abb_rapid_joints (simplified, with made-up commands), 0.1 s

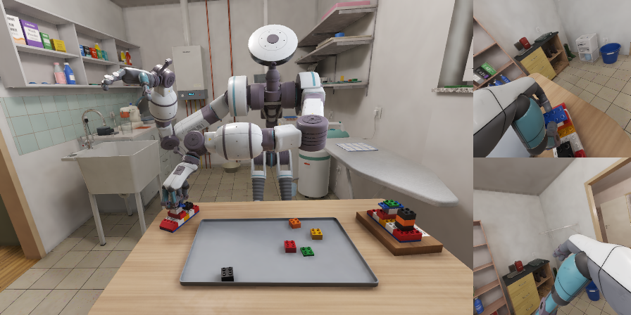R joints 22 59 46 136 -139 78 -99, 565 -546 496, 82 20 -54, 45 -80 39, 119, tips 21 -14 152, 30 130 154, 6 130 155. L joints 99 -6 -91 83 39 -75 79, 662 -381 67, 0 -7 -100, -95 30 -2, 11, tips 23 -34 135, 27 -75 130, 9 -56 79. Torso joints 469. Camera 1380 -53 482, -95 -12 -29, -11 99 -5
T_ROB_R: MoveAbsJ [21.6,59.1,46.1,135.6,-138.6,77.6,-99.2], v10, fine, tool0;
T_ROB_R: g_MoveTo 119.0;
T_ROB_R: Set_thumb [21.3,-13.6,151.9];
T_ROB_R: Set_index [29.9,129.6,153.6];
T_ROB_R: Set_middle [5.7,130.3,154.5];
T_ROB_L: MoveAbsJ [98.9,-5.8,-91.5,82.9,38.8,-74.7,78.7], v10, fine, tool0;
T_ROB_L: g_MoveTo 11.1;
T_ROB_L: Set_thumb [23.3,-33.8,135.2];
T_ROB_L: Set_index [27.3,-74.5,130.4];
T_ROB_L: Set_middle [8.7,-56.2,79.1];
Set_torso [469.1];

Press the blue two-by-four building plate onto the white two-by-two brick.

T_ROB_R: MoveAbsJ [21.7,59.2,45.9,135.2,-138.6,77.2,-99.2], v20, fine, tool0;
T_ROB_R: Set_thumb [21.2,-13.5,151.9];
T_ROB_L: MoveAbsJ [98.1,-6.3,-92.3,81.7,37.9,-74.0,78.6], v100, fine, tool0;
T_ROB_L: g_MoveTo 0.0;
T_ROB_L: Set_thumb [26.3,-53.7,124.4];
T_ROB_L: Set_index [29.3,-61.3,126.7];
T_ROB_L: Set_middle [8.7,-56.2,79.0];
Set_torso [468.2];
